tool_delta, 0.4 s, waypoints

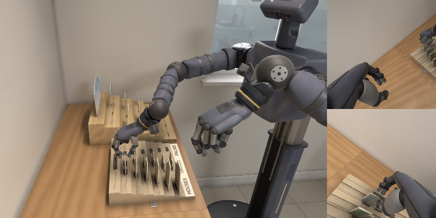R -115 589 778, -9 100 -1, -99 -9 -9, 18, tips 14 30 124, 23 64 126, 6 62 125, -10 43 59, -21 40 54. L 132 347 495, 0 100 0, 99 0 15, 19, tips 15 -30 124, 24 -64 125, 7 -64 125, -10 -40 66, -21 -39 60. Base. Camera 1549, 2 45 89, 100 -6 0

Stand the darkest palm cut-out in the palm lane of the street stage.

R370533429504500497502t500499500i501500500m500502501r500497506l501499506 L500500500t500500500i500501500m500500500l499500500 B500500500
